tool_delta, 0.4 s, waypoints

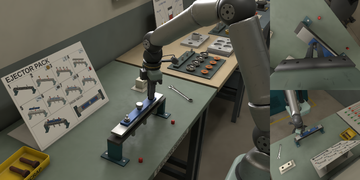R 72 657 1094, 0 100 0, 27 0 -96, 12. Camera 795, 1 50 86, 100 -1 0

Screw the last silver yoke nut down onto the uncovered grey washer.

R500500499500500563515
